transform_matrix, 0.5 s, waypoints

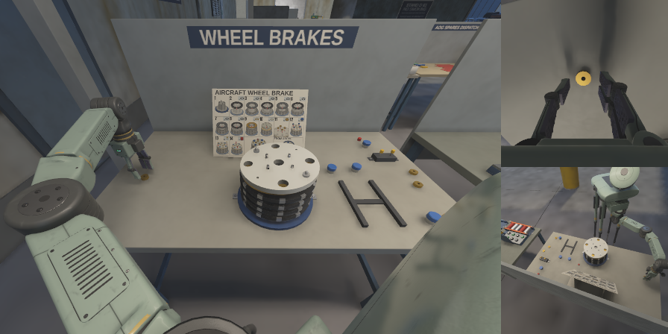R 905 5 47, 0 -1 -100, 70 -71 0, 50. Base. Head -34 40. Camera 226 -48 507, 63 -43 -64, -56 -83 0
matrix: 0.713 0.701 0.002 0.905 0.701 -0.713 -0.005 0.005 -0.002 0.005 -1.000 0.047; gripper: 0.050
base: 0.000 0.000 0.000
head: -0.599 0.699

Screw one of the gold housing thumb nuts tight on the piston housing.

matrix: 0.714 0.701 0.005 0.906 0.701 -0.714 -0.004 0.003 0.001 0.006 -1.000 0.047
head: -0.598 0.699
